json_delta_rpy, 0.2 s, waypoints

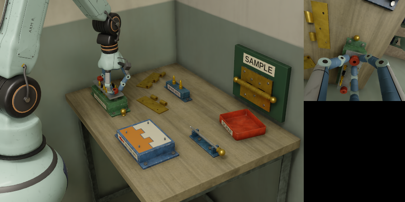R 338 164 93, -1 1 -100, -97 25 1, 28, tips 0 -22 146, 18 12 147, -19 11 146. Base. Camera -117 -1009 728, 40 78 -49, 87 -49 -6

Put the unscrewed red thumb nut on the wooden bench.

{"arm": {"position": {"x": 0.0, "y": -0.1, "z": -1.0}, "rotation": {"roll": -0.5, "pitch": -0.1, "yaw": -26.5}, "grip": 0.21, "thumb": {"thumb_x": 0.0, "thumb_y": -1.0, "thumb_z": 0.0}, "index": {"index_x": 2.0, "index_y": 0.0, "index_z": 0.0}, "middle": {"middle_x": -0.7, "middle_y": 1.0, "middle_z": 0.0}}, "base": {"forward": 0.0, "left": 0.1, "turn_left": 0.0}}
